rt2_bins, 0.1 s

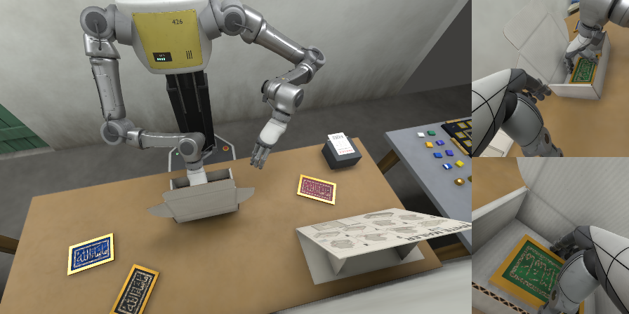R 591 58 17, 2 0 -100, 100 7 2, 104, tips 9 -11 133, 25 114 134, 7 115 134, -11 115 130. L 509 299 163, 6 -5 -100, -76 65 -8, 104, tips 9 10 133, 25 -112 135, 6 -113 135, -12 -113 132. Base. Camera 983 130 877, -55 8 -83, 14 99 0

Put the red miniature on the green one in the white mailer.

0 128 128 128 128 128 128 0 128 128 128 128 128 128 129 127 129 128 128 128 128 128 128 128 128 128 0 128 128 128 128 128 128 128 128 128 128 128 128 128 128 128
